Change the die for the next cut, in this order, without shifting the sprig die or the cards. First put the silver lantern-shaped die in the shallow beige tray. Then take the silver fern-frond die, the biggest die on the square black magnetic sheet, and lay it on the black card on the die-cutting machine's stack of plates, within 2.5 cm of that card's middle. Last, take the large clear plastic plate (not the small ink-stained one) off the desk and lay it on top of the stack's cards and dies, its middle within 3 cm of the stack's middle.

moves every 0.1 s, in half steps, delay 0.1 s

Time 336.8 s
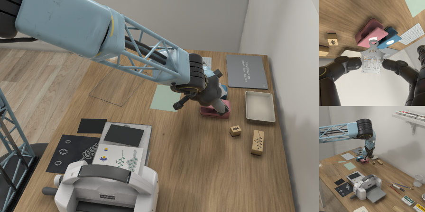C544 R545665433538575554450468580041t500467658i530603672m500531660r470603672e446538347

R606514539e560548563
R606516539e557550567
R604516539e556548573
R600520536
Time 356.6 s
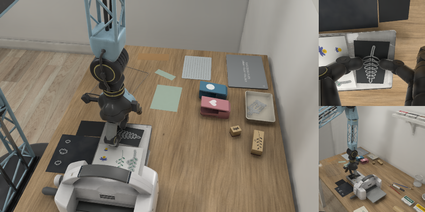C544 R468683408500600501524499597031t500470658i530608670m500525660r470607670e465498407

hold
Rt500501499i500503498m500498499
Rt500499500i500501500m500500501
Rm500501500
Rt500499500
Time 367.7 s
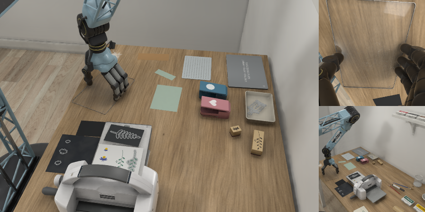C544 R445692476501600500589499455120t500425676i530568678m500568678r470569678e479530415

hold
hold
R500496500
R500490500
R500482500
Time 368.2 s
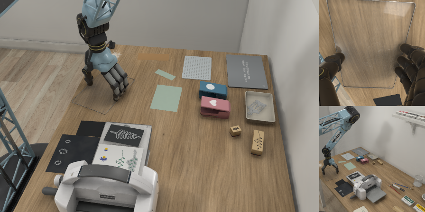C544 R445692476501600500589499455119t500426677i530568679m500568679r470569679e478530416

R500474498
R500464500
R500462500
R500474500
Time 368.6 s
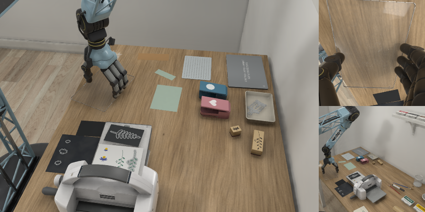C544 R445687476500600500589500455119t500426677i530568679m500568679r470569679e477524416

hold
hold
hold
R503484494500498500500
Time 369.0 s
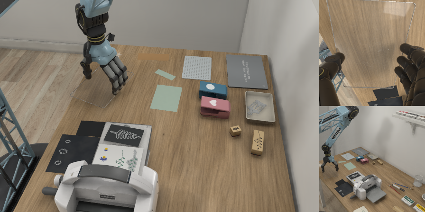C544 R445684476500600500589500455119t500426677i530568679m500568679r470569679e476520416

R506464485e484458488
R514440472500496500500e469424479
R520428456500492500500
R532438434500488500500
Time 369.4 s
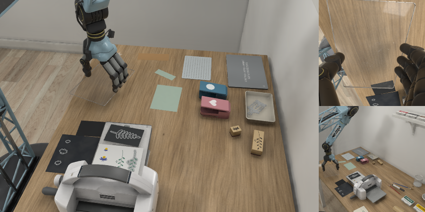C544 R447677473500600500590500456119t500426677i530568679m500568679r470569679e473512414

R540458415500486500500
R548482404500486502500e461444460
R548498402500484502500e469464461
R548504402500484500500e476474470
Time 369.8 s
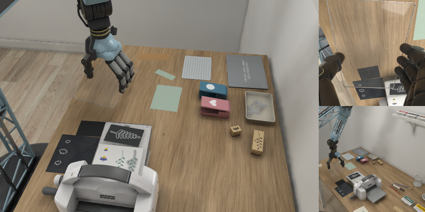C544 R455667456500600500594500465119t500426677i530568679m500568679r470569679e463494407

R549504400500484500500e478474481
R549504400498484500500e483478490
R549506400498484500500e487484494
R544508403500484498500t500520498i500487499m500487499r500488499e490492486
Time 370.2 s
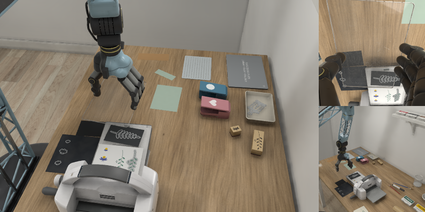C544 R465668435500600500597500477102t500437678i530562679m500563679r470563679e458489401

R538510406500486498500t500513498i500490499m500489499r500490499e489502466
R524510429t500484498i500506499m500505499r500505499e491510462
R509506465t500483499e497506479
Rt500497499i500498499m500498499r500497499e500502498
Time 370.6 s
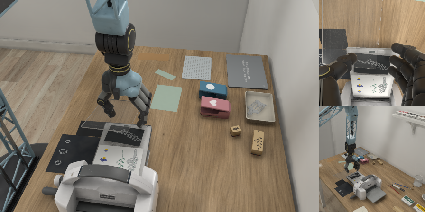C544 R473670416500600501599500486076t500452677i530551679m500552679r470552679e456489395

Rt500502499i500496499m500496499r500495499
Rt500500499i500499500m500499500r500499500
Rt500494500i500507500m500507500r500507500
Rt500493500i500507500m500507500r500507500
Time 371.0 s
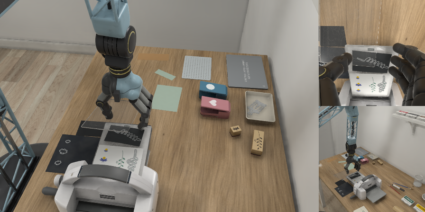C544 R473671415500600500599500486086t500444676i530553678m500553678r470553678e456489395

Ri500505500
hold
R497500504r500501500
R492504517494500501500t500497500i500503500m500503500r500503500
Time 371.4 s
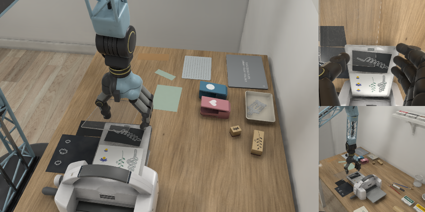C544 R473671416500600500599500486098t500438676i530560678m500560678r470560678e456489395

R483506534488500502500t500499500i500501500m500501500r500501500
R477508551480502501500t500495500i500504500m500504500r500504500
R473510561477502503500t500498500i500501500m500502500r500502500
R471512563475502503500t500495500i500504500m500505500r500505500e535524584
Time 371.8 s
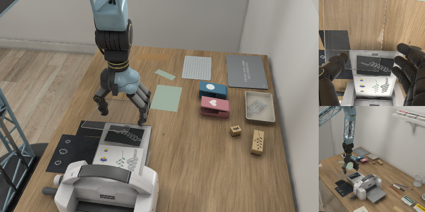C544 R470672422499600493599499485102t500436676i530562678m500562678r470562678e460490405

R471512561475502503500t500499500i500501500m500501500r500501500
R472518553477502503500t500496500i500504500m500504500r500504500
R476522541479500503500t500499500i500501500m500501500r500501500
R482528528484500502500t500495500i500505500m500504500r500504500
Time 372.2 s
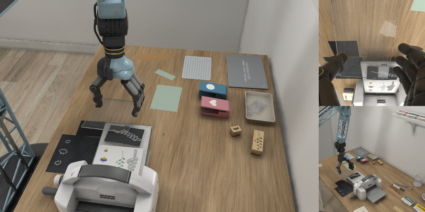C544 R464675434498597476599498483109t500433676i530565678m500565678r470565678e467496422

R488526514488500502500t500493500i500507500m500507500r500507500
R493516505t500490500i500510500m500510500r500510500
R498504502498500500500t500491500i500508500m500508500
hold
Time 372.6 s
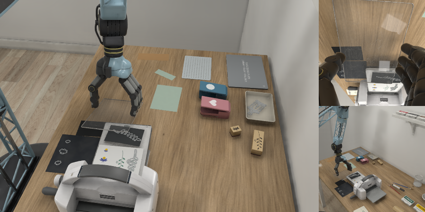C544 R461680438496594467599498483123t500426676i530572679m500573678r470573678e471503431

hold
hold
hold
hold
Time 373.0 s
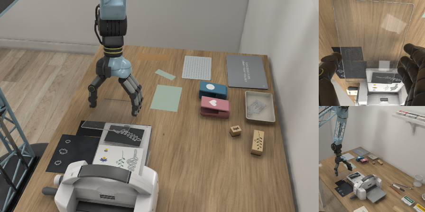C544 R461680438496594467599498483133t500420676i530577679m500577678r470576678e471503432

R502504498
R502508498
R500510498502502500500t500501500
R500510498
R500508498
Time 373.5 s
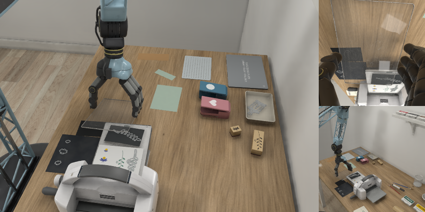C544 R461681438496595468598498483133t500420676i530577679m500577678r470576678e471504431

R500508498
hold
R500504498
hold
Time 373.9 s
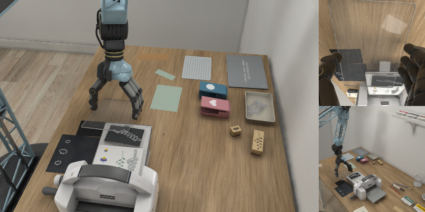C544 R461683437496595468598498482132t500421676i530577679m500577678r470576678e472505431

hold
R500502500
hold
R500502498
